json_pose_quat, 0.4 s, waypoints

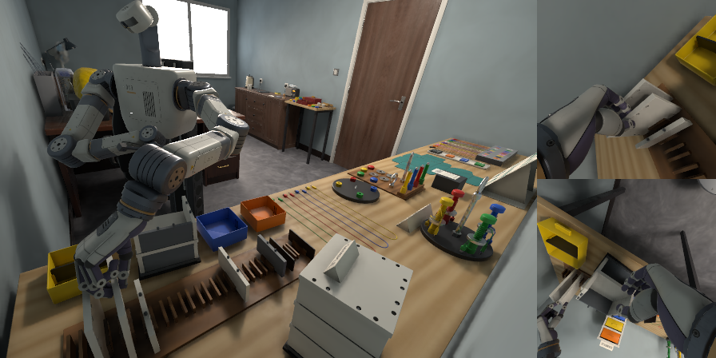R 391 244 921, 72 69 1, 1 0 -100, 27, tips 15 25 125, 21 68 126, 4 68 126, -12 68 122, -28 71 109. L 731 421 934, 13 17 -98, -78 62 0, 5, tips 15 -36 126, 21 -57 126, 4 -56 126, -10 -40 66, -21 -39 59. Base. Camera 956 738 1314, -87 -21 -44, -27 96 8
{"right": {"position": [0.391, 0.244, 0.921], "rotation": [0.652, -0.648, 0.275, -0.281], "gripper": 0.027, "thumb": [0.015, 0.025, 0.125], "index": [0.021, 0.068, 0.126], "middle": [0.004, 0.068, 0.126], "ring": [-0.012, 0.068, 0.122], "little": [-0.028, 0.071, 0.109]}, "left": {"position": [0.731, 0.421, 0.934], "rotation": [0.095, -0.431, 0.896, 0.048], "gripper": 0.005, "thumb": [0.015, -0.036, 0.126], "index": [0.021, -0.057, 0.126], "middle": [0.004, -0.056, 0.126], "ring": [-0.010, -0.040, 0.066], "little": [-0.021, -0.039, 0.059]}, "base": [0.000, 0.000, 0.000]}

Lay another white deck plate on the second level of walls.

{"right": {"position": [0.393, 0.244, 0.928], "rotation": [0.654, -0.646, 0.280, -0.276], "thumb": [0.014, 0.026, 0.125]}, "left": {"position": [0.731, 0.422, 0.941], "gripper": 0.000, "thumb": [0.016, -0.050, 0.121], "index": [0.021, -0.051, 0.123], "middle": [0.004, -0.049, 0.121]}}
